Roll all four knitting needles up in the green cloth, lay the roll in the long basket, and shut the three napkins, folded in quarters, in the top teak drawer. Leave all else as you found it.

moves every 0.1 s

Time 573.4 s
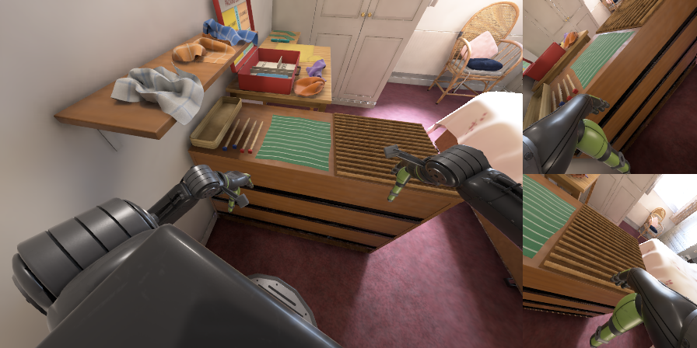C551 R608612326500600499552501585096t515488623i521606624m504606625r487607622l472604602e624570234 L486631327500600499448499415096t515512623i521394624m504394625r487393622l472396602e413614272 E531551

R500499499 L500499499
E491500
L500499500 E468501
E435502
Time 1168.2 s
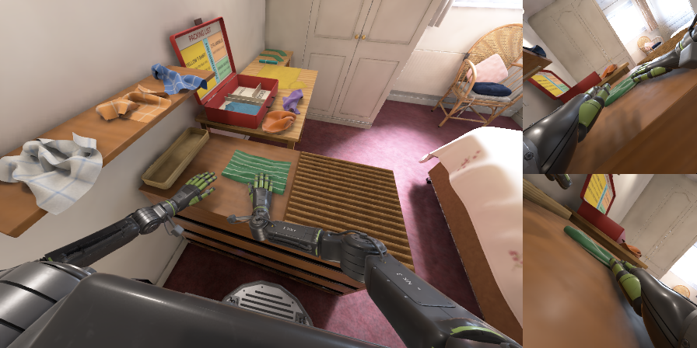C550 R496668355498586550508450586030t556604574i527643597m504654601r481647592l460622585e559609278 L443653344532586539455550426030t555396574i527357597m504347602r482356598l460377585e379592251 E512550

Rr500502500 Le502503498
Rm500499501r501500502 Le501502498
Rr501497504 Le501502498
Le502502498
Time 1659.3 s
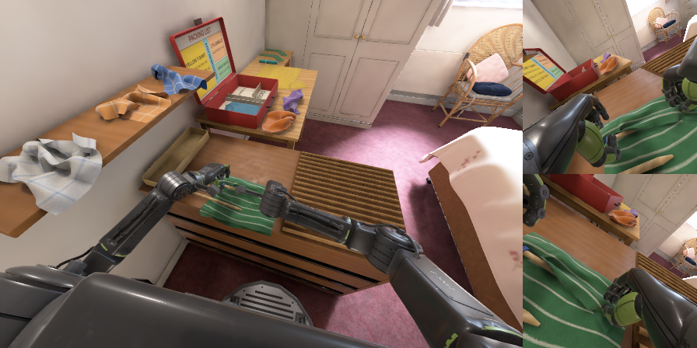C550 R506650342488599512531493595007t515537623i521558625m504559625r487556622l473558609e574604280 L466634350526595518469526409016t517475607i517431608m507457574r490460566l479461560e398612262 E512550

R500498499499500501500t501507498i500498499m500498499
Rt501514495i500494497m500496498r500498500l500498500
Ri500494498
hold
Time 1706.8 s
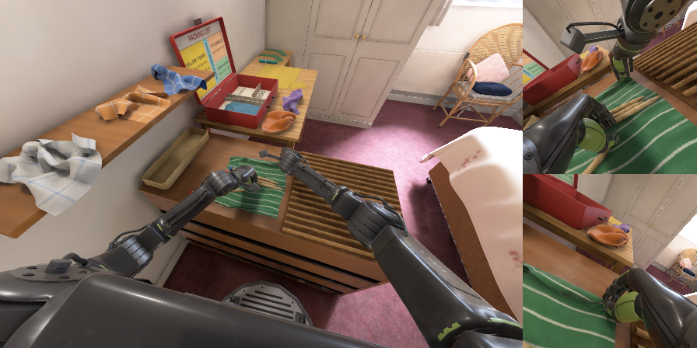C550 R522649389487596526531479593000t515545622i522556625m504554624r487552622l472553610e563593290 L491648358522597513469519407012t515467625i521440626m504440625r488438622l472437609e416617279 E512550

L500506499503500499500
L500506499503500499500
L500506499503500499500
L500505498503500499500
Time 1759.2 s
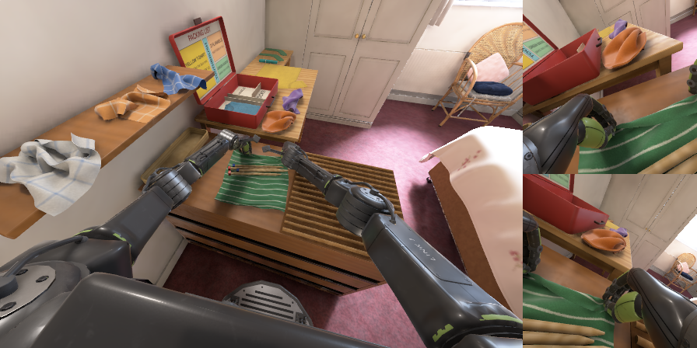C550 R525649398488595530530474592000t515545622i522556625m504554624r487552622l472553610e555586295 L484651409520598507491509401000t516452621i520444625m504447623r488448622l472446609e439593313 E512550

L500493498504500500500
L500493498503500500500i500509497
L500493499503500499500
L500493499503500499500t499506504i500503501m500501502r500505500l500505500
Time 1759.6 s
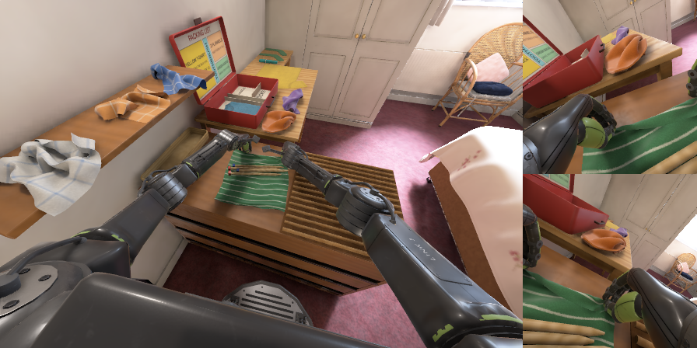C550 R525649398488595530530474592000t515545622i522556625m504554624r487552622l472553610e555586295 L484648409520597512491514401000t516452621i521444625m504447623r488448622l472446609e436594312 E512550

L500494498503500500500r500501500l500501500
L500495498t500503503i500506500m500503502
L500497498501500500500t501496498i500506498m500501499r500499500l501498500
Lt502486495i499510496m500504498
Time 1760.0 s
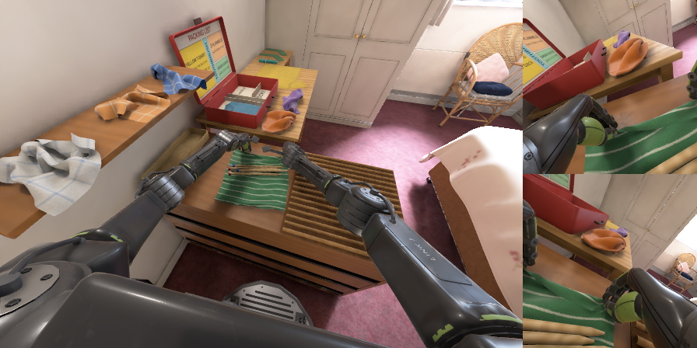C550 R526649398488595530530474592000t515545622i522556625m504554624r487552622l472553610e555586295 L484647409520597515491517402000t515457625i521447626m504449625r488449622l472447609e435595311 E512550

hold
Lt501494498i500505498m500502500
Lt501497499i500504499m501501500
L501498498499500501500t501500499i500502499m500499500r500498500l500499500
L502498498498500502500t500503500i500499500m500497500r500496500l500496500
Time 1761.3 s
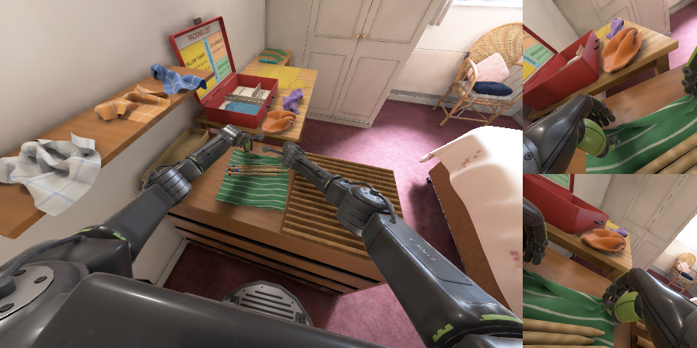C550 R525649398488595530530474592000t515545622i522556625m504554624r487552622l472553610e555586295 L485647408511599506489507401026t515474624i521433626m504432626r488432622l472430609e440591314 E512550

L500504499499500500500
L501505498
L501505499
L500505499
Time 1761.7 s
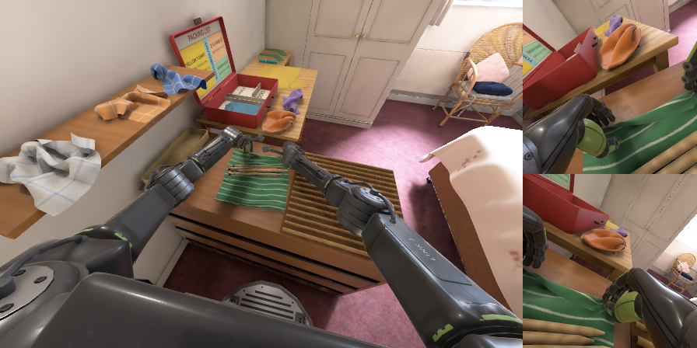C550 R525649398488595530530474592000t515545622i522556625m504554624r487552622l472553610e555586295 L485650408511599504489506401027t515474624i521432626m504432626r488431622l472429609e441591314 E512550

L500504499
L501503498
L501501498
hold
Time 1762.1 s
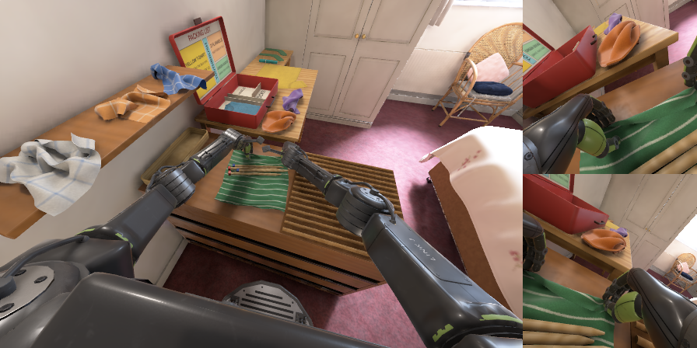C550 R525649398488595530530474592000t515545622i522556625m504554624r487552622l472553610e555586295 L485652408511599505489506401027t515474624i521432626m504432626r488431622l472429609e442592314 E512550

hold
L499499499
L497499499500501500500
L496498500501502500500
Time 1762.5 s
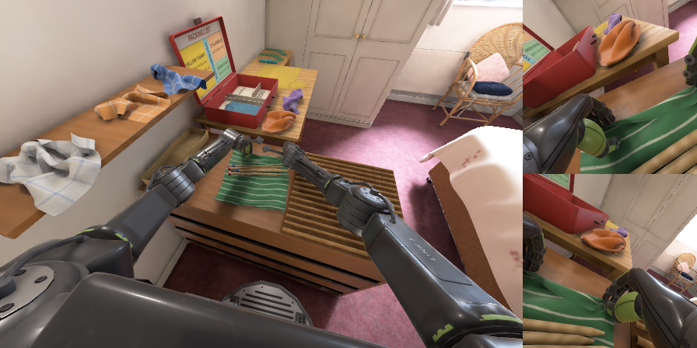C550 R525649398488595530530474592000t515545622i522556625m504554624r487552622l472553610e555586295 L484652408511599505488506401027t515474624i521432626m504432626r488431622l472429609e442592314 E512550

L496498500
L497499499501501500500
L498499499t500499500i500501500m500501500r500501500l500501500
L499499499501501500500
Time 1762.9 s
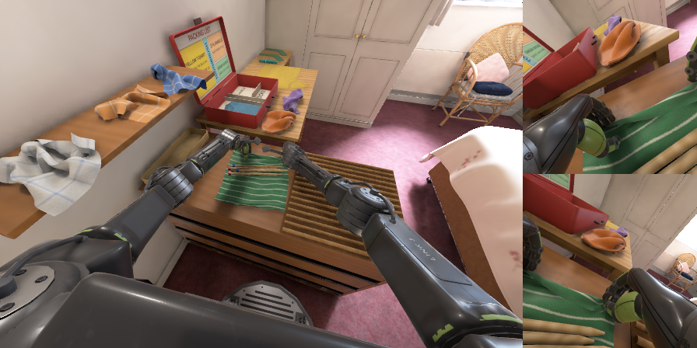C550 R525649398488595530530474592000t515545622i522556625m504554624r487552622l472553610e555586295 L483652408512599506486507401026t515474624i521433626m504432626r488432622l472429609e441592314 E512550

L499498500i500502500r500504500l500505500
Lt501494499i500504499m500502499r500507500l500508500
Lt501490498i499506498m500503499
L501499499t501485496i499508498m500504499r500504500
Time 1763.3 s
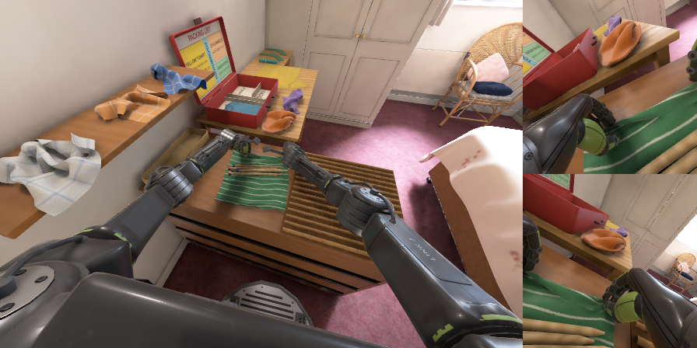C550 R525649398488595530530474592000t515545622i522556625m504554624r487552622l472553610e555586295 L483652409512599506486508401014t516466623i521438624m504435625r488439622l472437609e441592314 E512550

L501499500t501486496i500508498m500504499
L501498500501500500500t501489496i500506498m500504499r500502500l500501500
Li500504499m500504499r500502500l500502500
L500498499t500498500r500503500l501503500
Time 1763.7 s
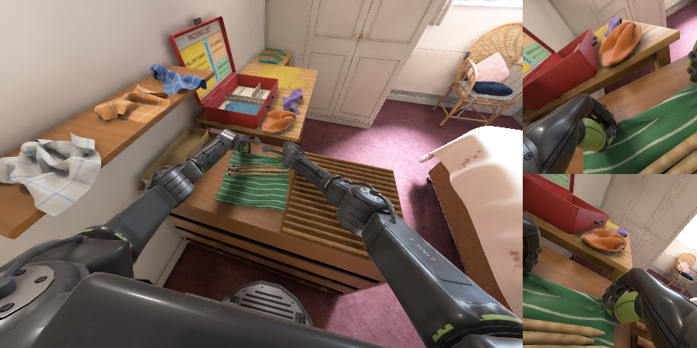C550 R525649398488595530530474592000t515545622i522556625m504554624r487552622l472553610e555586295 L483652409512599507486508401000t516455619i521444623m504440624r488441622l472438609e441592314 E512550

L501498500
Lm500501500r500502500l500502500
Li500503500r500502500l500502500
L500499499t500499500
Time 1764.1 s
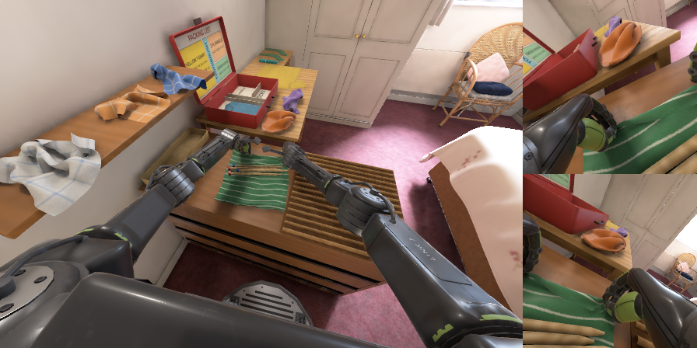C550 R525649398488595530530474592000t515545622i522556625m504554624r487552622l472553610e555586295 L483652410512599507486508401000t516456620i521445624m504441623r488444622l472442609e442591314 E512550

Li500502500m500501501
L501498499t500501501r500501500l500501500
Lt500503501i500501500r500502500l500502500
Lt500504501i500500501
Lt500504502i500499501
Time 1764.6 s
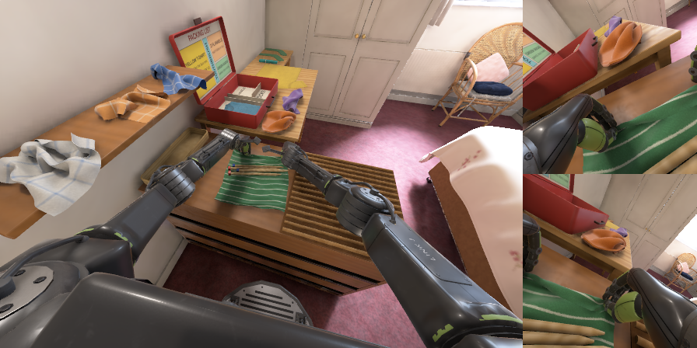C550 R525649398488595530530474592000t515545622i522556625m504554624r487552622l472553610e555586295 L483653410512599507486508401001t516460622i521445625m504442624r488446622l472444609e442591314 E512550

Lt499504502m500499501
Li500499500r500501500l500501500
Lm500500501
Lm500501500r500502500l500501500
Lr500501500
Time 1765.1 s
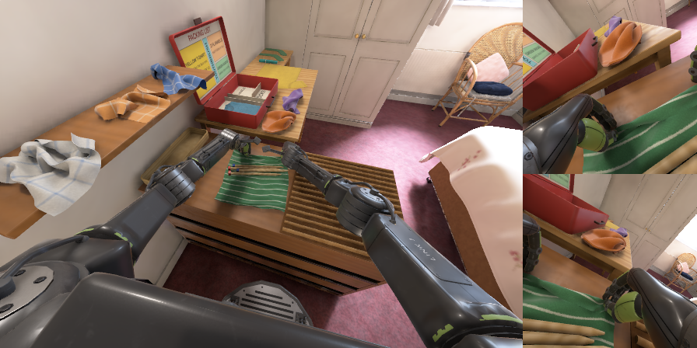C550 R525649398488595530530474592000t515545622i522556625m504554624r487552622l472553610e555586295 L483653410512599507486508401005t515463624i521444625m504442625r488448622l472445609e442591314 E512550

L500496499t500501500i500499500m500499499r500498500l500498500
L500493499500501500500t500505501i500495501m500496500r500492500l500494500
L499491498499502500500t500506500i500494500m500495500r500490500l499490500
L499491498498502501500t500506500i500494500m500495500r500491500l500493500
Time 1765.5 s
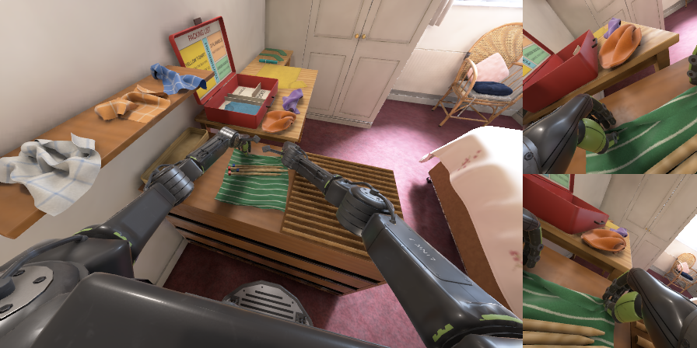C550 R525649398488595530530474592000t515545622i522556625m504554624r487552622l472553610e555586295 L483650410512599505484507402014t515468624i521439625m504438625r488439622l472437609e441591315 E512550

L499492498t500504500m500497500l500494500
L499493498498502500500t500505500i500495500m500496500r500495500l501494500
L496495498497503500500i500497500
L495495498497503501500t500505500i500495500m500495500r500495500l500495500
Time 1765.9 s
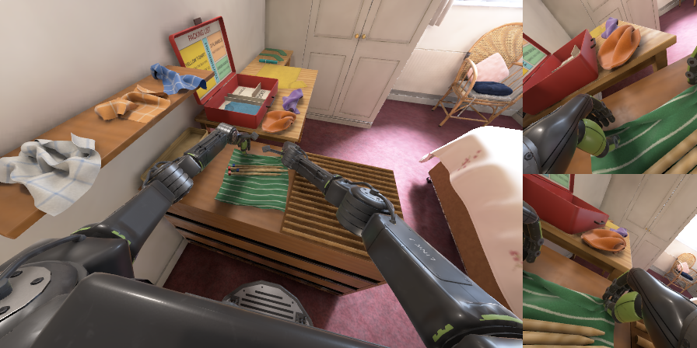C550 R525649398488595530530474592000t515545622i522556625m504554624r487552622l472553610e555586295 L481648410511599501480503402024t515473624i521433625m504433625r488433622l473431609e441589316 E512550

L493496496497503501500i500497500
L492495495496503501500t500505500i500495500m500495500r500495500l500496500
L491496495496503501500i500497500m500497500r500497500
L492496496496503501500t500505500i500496500m500496500r500496500l500495500
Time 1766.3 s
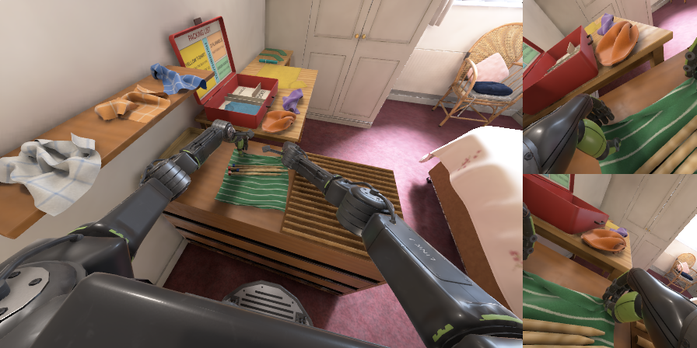C550 R525649398488595530530474592000t515545622i522556625m504554624r487552622l472553610e555586295 L478647408510599496476498403034t515477624i521429625m504428625r488428622l472427609e440587316 E512550

L493497496497503501500r500497500
L496498496498502501500
L497500497
L499501498
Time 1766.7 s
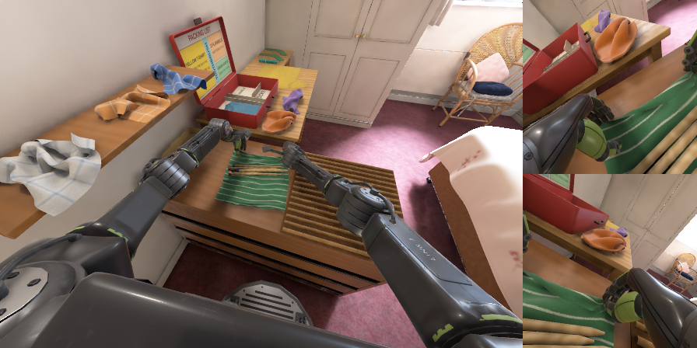C550 R525649398488595530530474592000t515545622i522556625m504554624r487552622l472553610e555586295 L475647407508599492474495404040t515481624i521426625m504426625r488425622l472423610e439586317 E512550

L500503498
L500505497
L500506497
L500506498
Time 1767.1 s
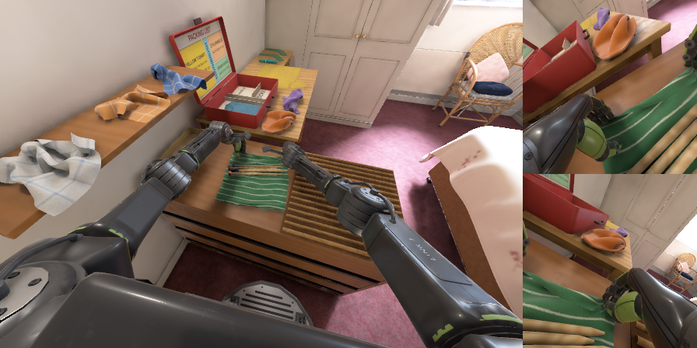C550 R525649398488595530530474592000t515545622i522556625m504554624r487552622l472553610e555586295 L475650407508599492474495404040t515481624i521426625m504426625r488425622l472423610e440587317 E512550

L500504498
L501502498
hold
L500499498
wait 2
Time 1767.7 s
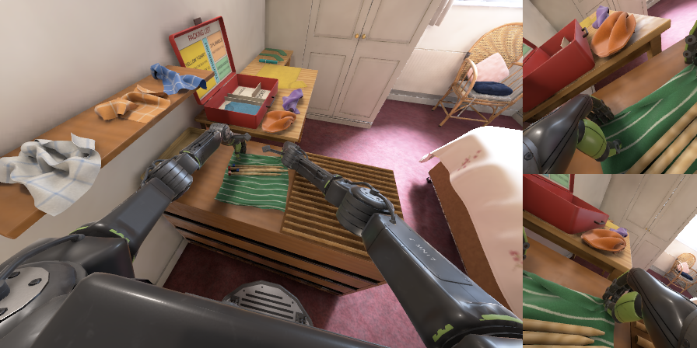C550 R525649398488595530530474592000t515545622i522556625m504554624r487552622l472553610e555586295 L475652407508599492474495404040t515481624i521426625m504426625r488425622l472423610e441587317 E512550

hold
L501499499501500500500
L501500499502500499500
L501500498
L500500498501500500500
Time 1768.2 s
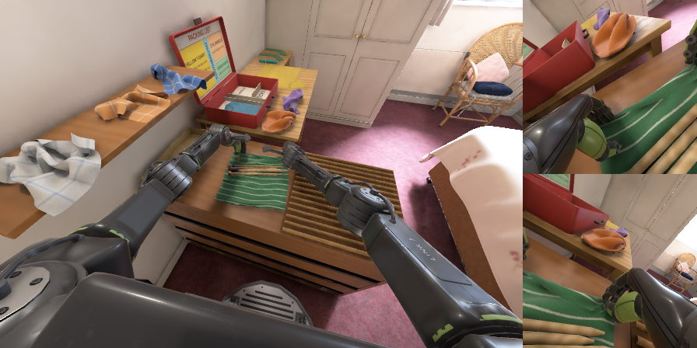C550 R525649398488595530530474592000t515545622i522556625m504554624r487552622l472553610e555586295 L475652407509599494474497404040t515481624i521426625m504426625r488425622l472423610e441588316 E512550

L501499498501500500500
hold
Li500499500
Lt500499500r500504500l500504500
Lt501493499i500503500m500501500r500506500l500506500
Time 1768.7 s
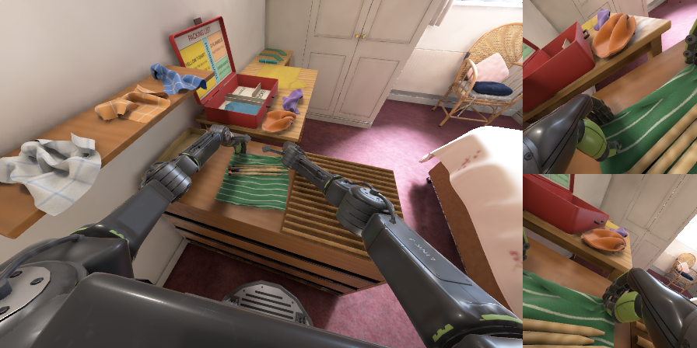C550 R525649398488595530530474592000t515545622i522556625m504554624r487552622l472553610e555586295 L475653407509599495474497404040t515481624i521426625m504426625r488426622l472424610e440588316 E512550

Lt501488498i500506499m500502499
Lt501484497i500508499m500504499
Li500506499m500504500r500502500l500502500
L500498498t500495499m500503500r500503500l500503500
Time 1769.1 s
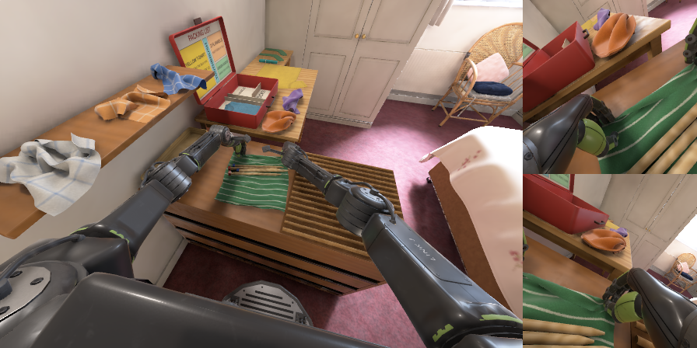C550 R525649398488595530530474592000t515545622i522556625m504554624r487552622l472553610e555586295 L475653407509599495474497404018t516465621i521434624m504430624r488431622l472429610e440588316 E512550

L500498497t500501501i500501500
Lt500504502i500499501r500501500l500501500
L500498497t499508502i500497501m500500501r500498500l500498500
L500498497t499509502i500497501r500497500l501497500
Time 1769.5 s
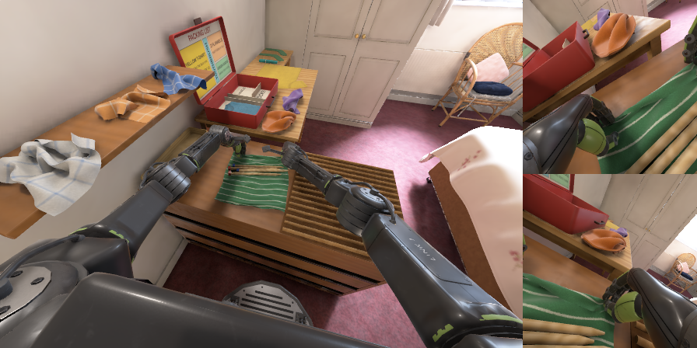C550 R525649398488595530530474592000t515545622i522556625m504554624r487552622l472553610e555586295 L475653407509599495474497404021t515468623i521433625m504431624r488433622l472431610e439589316 E512550

L500498496i500499501m500501501r500498500l501498500
Lt500503501
L499499497t501500500m501500500r500504500l500504500
L500499496t501493499i500503499m500501500r500506500l500506500
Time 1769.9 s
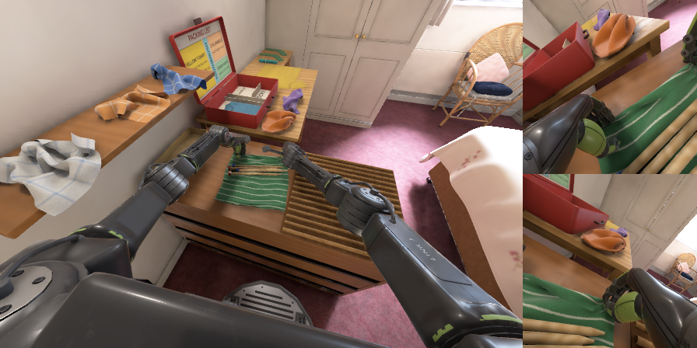C550 R526649398488595530530474592000t515545622i522556625m504554624r487552622l472553610e555586295 L475653406510599495474497404027t515474624i521432626m504432625r488432622l473430610e438589315 E512550

L500499496t501488497i500506498m500502499
L500499497t501483496i500508498m500504499
L500498497t501485495i500508498m500505499r500501500l500501500
L500498497r500502500l500502500
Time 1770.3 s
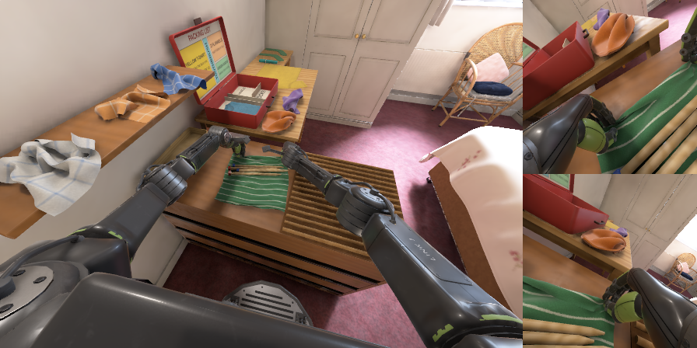C550 R526649398488595530530474592000t515545622i522556625m504554624r487552622l472553610e555586295 L475653405509599495474497404008t516460621i521439624m504435624r488437622l473435610e437590314 E512550

Lt500496499i500503499m500503499r500503500l500503500
Lt500502502i500500501m500501500
L501498498t499504503r500502500l500502500
L501498498499500500500t499504502m500500501r500502500l500502500
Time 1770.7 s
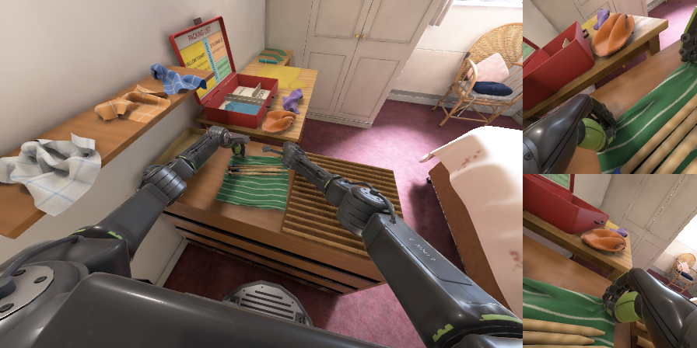C550 R525649398488595530530474592000t515545622i522556625m504554624r487552622l472553610e555586295 L475653405510599495474497404001t516457621i521442624m504438624r488440622l473438610e436590314 E512550

L500498498t500504502m500501501r500503500l500503500
Lt500504502i500499501
Lt500504502
Lr500501500l500502500
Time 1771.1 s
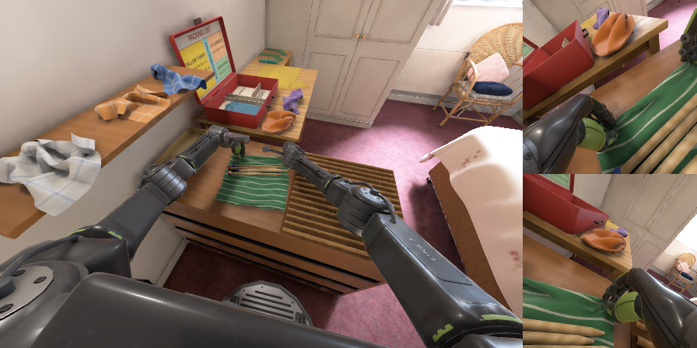C550 R526649398488595530530474592000t515545622i522556625m504554624r487552622l472553610e555586295 L475653405510599494474496404007t516462624i521441625m504439625r488443622l472441610e437590315 E512550

Lt499508501i500496501m500498501r500493500l500494500
hold
Ll500494500
hold
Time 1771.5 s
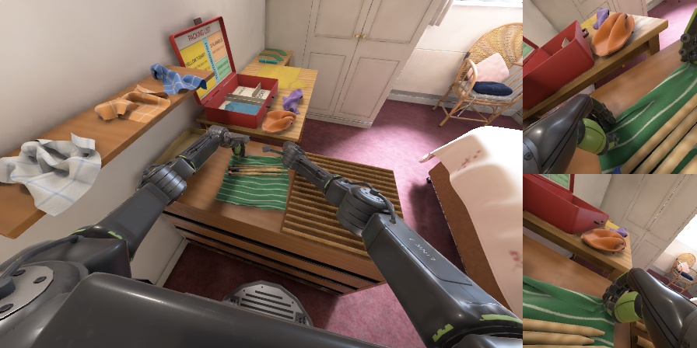C550 R526649398488595530530474592000t515545622i522556625m504554624r487552622l472553610e555586295 L475653405510599494474496404017t515469624i521437626m504438625r488436622l472434610e437590315 E512550

Lm500498500
Lt500498500i500502500m500501500r500502500l500502500
L501499498
L500499497t501497499i500503499m500501500r500507500l500507500
Lt501489497i500507498m500503499r500507500
L500498497t502480493i499511496m500505498l500505499
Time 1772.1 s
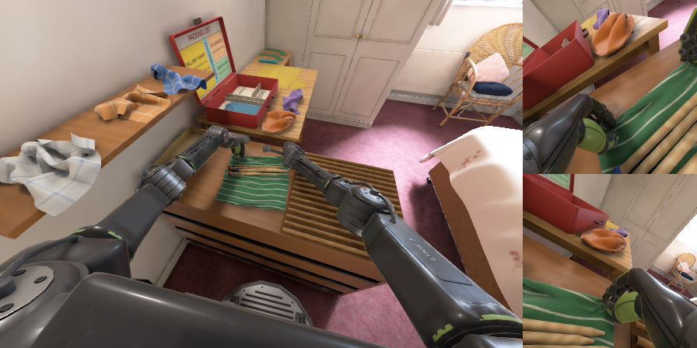C550 R525649398488595530530474592000t515545622i522556625m504554624r487552622l472553610e555586295 L474653404510599494474496404009t515464623i521442625m504439625r488442622l472441610e436590314 E512550

Lt502480492i499511496m500505498
Lt502485494i500508497m500504499r500501500
L500499498t503487494i500510496m500504499r500501500l500501500
L500499497t503487494r500502500
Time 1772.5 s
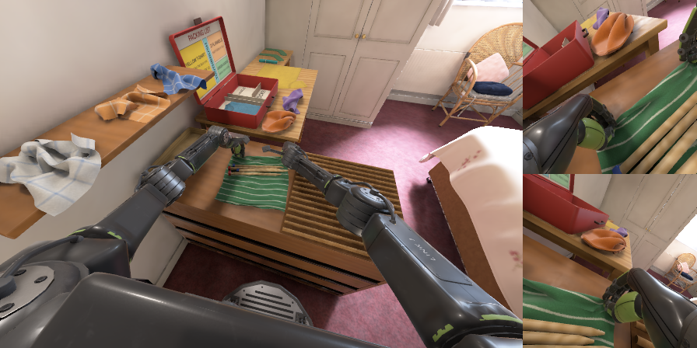C550 R525649398488595530530474592000t515545622i522556625m504554624r487552622l472553610e555586295 L474653404509599494474496404000t515452619i521445624m504445623r488445622l472443609e436591314 E512550

Lt503487494i499512496m500503499r500502500l500502500
Lm500503499r500502500
Lt503488494i498513495m500504499l501502500
Lt503487494r500502500l501502500
Li498513495
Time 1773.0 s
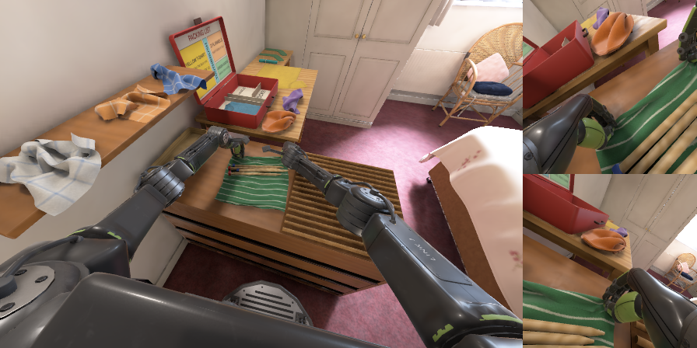C550 R526649398488595530530474592000t515545622i522556625m504554624r487552622l472553610e555586295 L474653404510599494474496404000t514450619i520446625m504446624r488448622l473446609e435591314 E512550

Lm501504499
Li500514494m501504498l500501500
Lt504486493m501505498r500501500
L500498498i499514494
hold
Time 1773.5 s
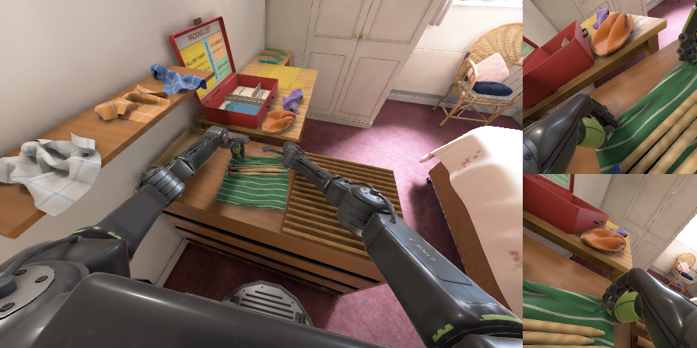C550 R526649398488595530530474592000t515545622i522556625m504554624r487552622l472553610e555586295 L474653404510599494474496404000t514450619i522447625m505446624r488449622l473447609e435591314 E512550

hold
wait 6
L501497499
hold
L501496498
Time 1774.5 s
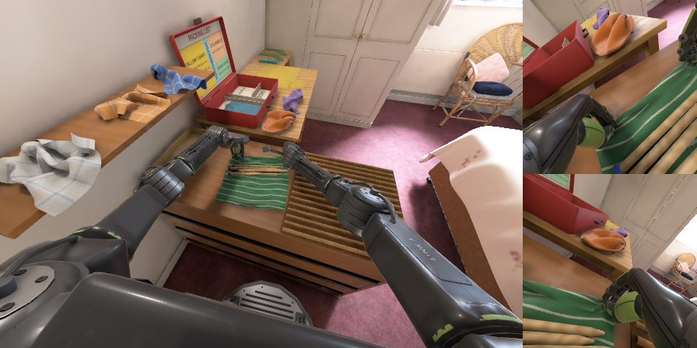C550 R526649398488595530530474592000t515545622i522556625m504554624r487552622l472553610e555586295 L474652404510599494474496404000t514450619i520446625m505446624r488449622l473447609e435591314 E512550

L501495498
L500495499m500505498
L500494499
L501494499t501507505i501504500m500503501r500504500l500504500
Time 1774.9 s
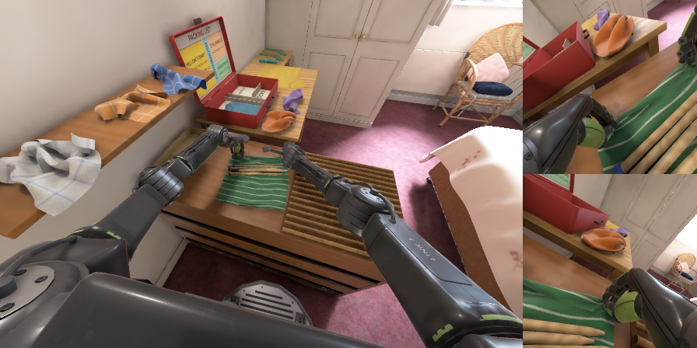C550 R526649398488595530530474592000t515545622i522556625m504554624r487552622l472553610e555586295 L474651404510599494474496404000t514450619i520446625m504446624r488449622l473447609e434591314 E512550

L501495499m500503501
L501495499t501505504i500505500m500504501
L500495499t501500502i499507499m500506500
L500495498t501499501i499507498
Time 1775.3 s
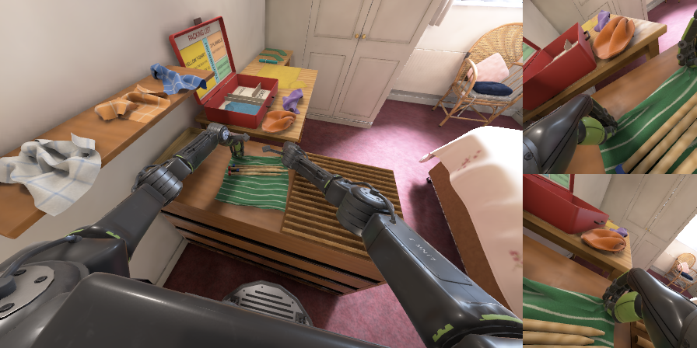C550 R526649398488595530530474592000t515545622i522556625m504554624r487552622l472553610e555586295 L474649404510599494474496404000t514454624i521446627m504448627r488453622l473451609e434590314 E512550

Lt502493497i499509497m500505497
Lt503480492i498517493m501509495
Lt504471486i497522490m501511493
L501498499m501511494
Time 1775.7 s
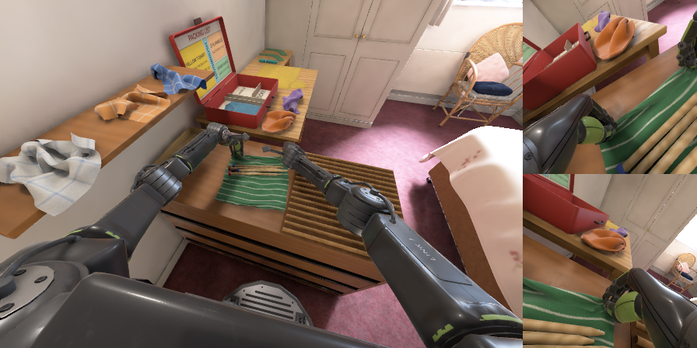C550 R526649398488595530530474592000t515545622i522556625m504554624r487552622l472553610e555586295 L474649404510599494474496404000t513452624i520447626m503450626r488453622l473451609e434590314 E512550

hold
Lm503510495
Lt505476488i496517492
R501499498
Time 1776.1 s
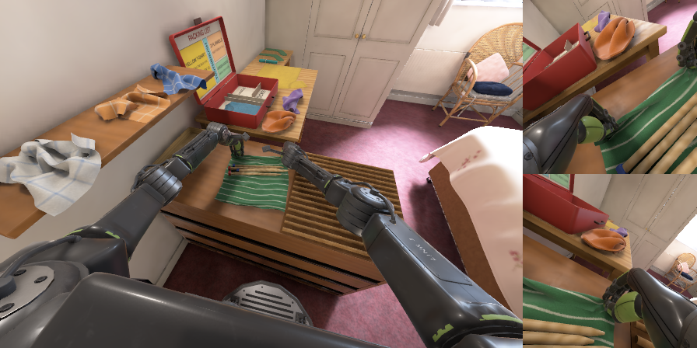C550 R526649398488595530530474592000t515545622i522556625m504554624r487552622l472553610e555586295 L474649404510599494474496404000t513449623i523451625m503450627r488453622l473451609e434590314 E512550

R501500498499500501500 Lt505476488
R501502499498500501500
R500502499
R500500499499500500500
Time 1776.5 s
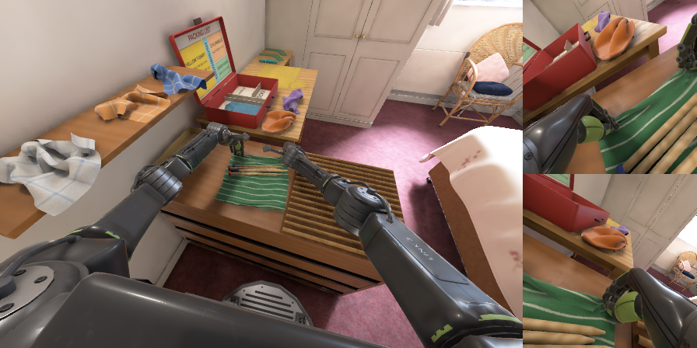C550 R525650399487595529530476592000t515545622i522556625m504554624r487552622l472553610e553586295 L474649404510599494474496404000t514449623i523451625m503450627r488453622l473451609e434590314 E512550

R501500498499500500500
Rt501508497i498492497m500499500r500501500l500502500 Lt501508502i498499500m501499499r500496500l500496500
Rt500497501i499499499m500503501r500506500l500505500 Lt501508501i499498500m500499499
Rt500489502i499503500m500506501r500508500 Lt500507500
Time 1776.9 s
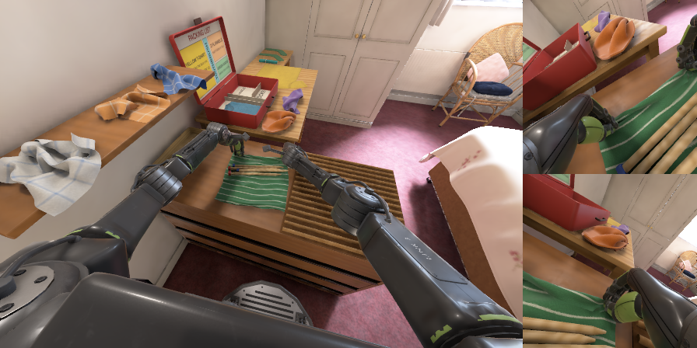C550 R526650399487595528530477593000t515545622i521557625m504555624r487554622l472556610e552585295 L474649404510599494474496404000t513451623i522448626m504449626r488451622l473448609e434590314 E512550

Rt500488502i500504500r500507500l500506499 Lt500505500i500501500
Rt500491502m500503501l500505500 Lt501502500i500502500
Rt500494501i500504500m500504501r500505500l500507500
Ri500503500m500503500 Lt500501500
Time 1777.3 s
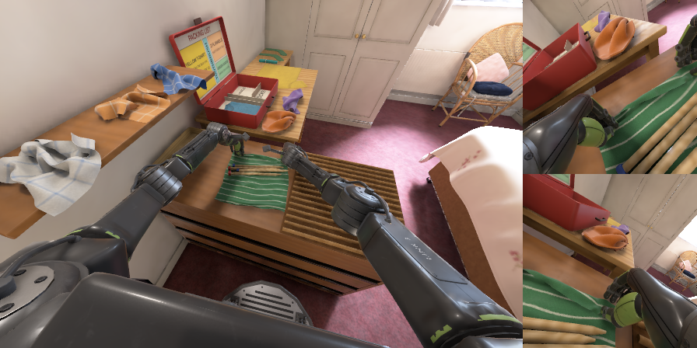C550 R526650398487595528530477593013t515533625i521561625m504561625r487561622l473562609e552585295 L474649404510599494474496404000t513453622i523448626m503449626r488450622l472447609e434590314 E512550

Lt500503500m499500500
Li500501500
Lt500502500
hold
Li501500500
Lt500501500
hold
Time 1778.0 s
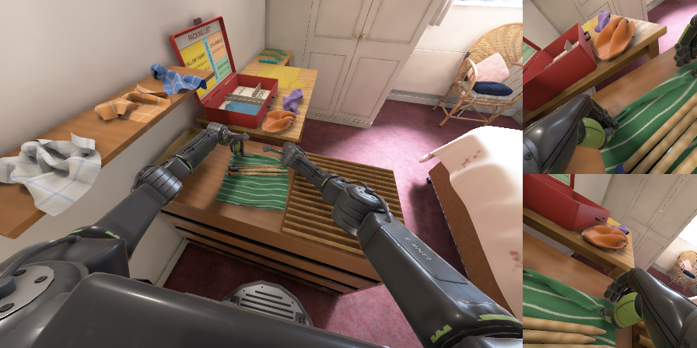C550 R526650398487595528530477592018t515531625i521563625m504563625r487564622l473566609e552585295 L474649404510599494474496404000t513454621i524450626m502450625r488450622l472447609e434590314 E512550

R501498498
R501495498499500501500 L501497497t500504501i501497501m500498501r500498500l500499500
R501492498t500499500i500501500m500501500 L501495496500499499500t499508501i501494501m499494501r500495500l500496500
R500488498499500501500 L502494495500498498500t499511502i500493501m499492501r500494500l500494500
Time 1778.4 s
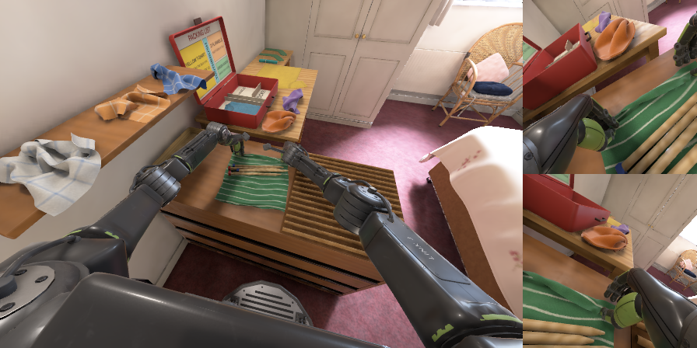C550 R526649398487595527531478593018t515530625i521563625m504563625r487564622l473566609e554585295 L475648403510599494474496403000t513457622i524448626m502447626r488447622l472446609e433590314 E512550

R500487498499500501500l500501500 L502494495499498498500t500509502i500492501l500494500
R500487498499500501500 L503494494499498498500t501505501i500491501m500496500r500497500
R500488498499500501500 L503494494499498498500i500490501r500497500l500497500
R499490498498500501500 L503495495499498498500t501501500i500492500
